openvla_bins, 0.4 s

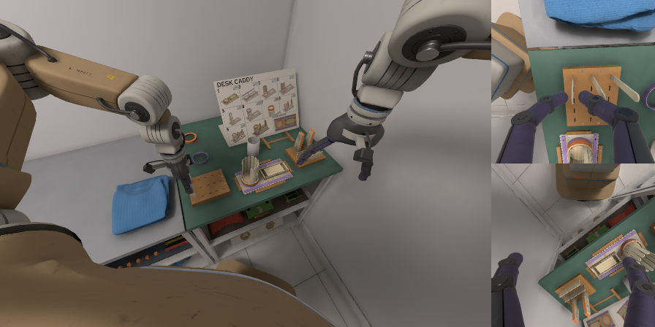R 211 11 406, 0 64 77, -95 -24 21, 126, tips 0 -74 146, 0 74 147. L -190 73 552, 0 64 77, -38 -71 59, 13, tips 0 15 146, 0 -14 146. Base. Head 19 50. Camera 586, 0 -64 -77

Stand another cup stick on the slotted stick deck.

128 128 128 128 128 128 255 128 128 128 128 128 128 128 128 128 128 128 128 5 128 123 128 128 131 128 128 128 128 128 128
